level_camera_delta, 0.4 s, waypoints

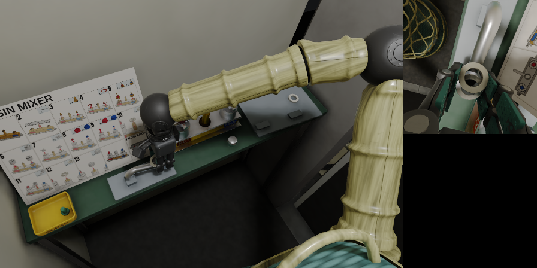R -53 767 400, 0 100 -1, -47 0 88, 36. Base. Camera 832, 7 84 54, 100 -8 0

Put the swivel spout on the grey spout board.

R500520499500500500490 B500500500
